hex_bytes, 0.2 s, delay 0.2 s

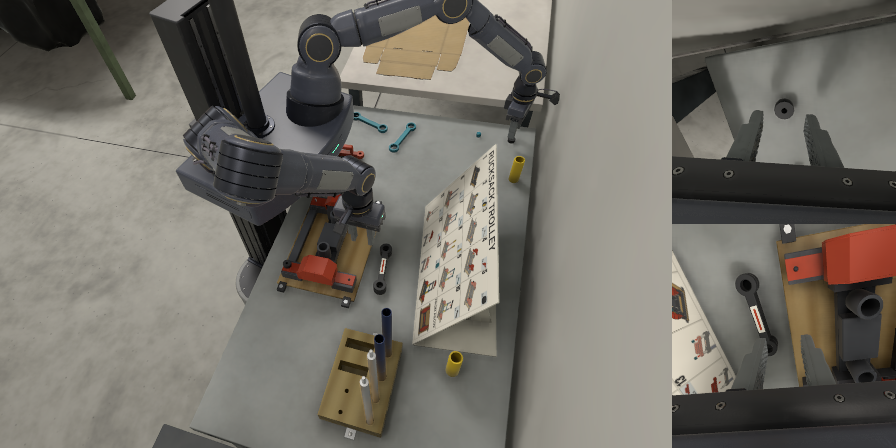R -26 947 656, 2 100 -2, -93 3 37, 33. L 458 1046 1101, 0 100 -1, -54 -1 -84, 41. Base. Camera 1095, -8 80 59, 100 10 0

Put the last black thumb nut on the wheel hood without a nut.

800800800800800800B2B8038008C7800800800A0F800800800
